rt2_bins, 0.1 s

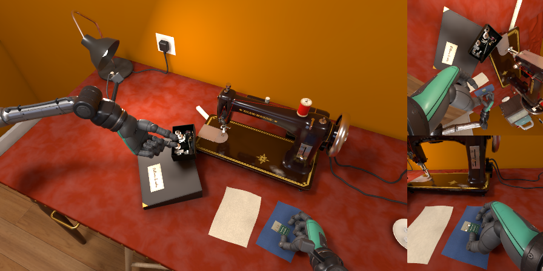R 615 -524 8, 11 64 -76, 99 -14 3, 19, tips 17 22 107, 17 70 108, 6 44 68, -10 42 61, -21 40 55. L 637 -183 201, 21 -97 -14, -8 -16 98, 10, tips 15 -29 124, 16 -64 126, 6 -43 74, -10 -40 66, -21 -39 60. Camera 266 -450 779, 57 27 -78, 42 -91 -1

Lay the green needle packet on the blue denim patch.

0 128 127 138 128 128 128 191 128 128 128 128 128 128 128 128 129 128 127 128 128 127 129 128 128 128 128 128 128 229 128 128 128 128 128 128 128 128 128 128 128 128 128 128 128
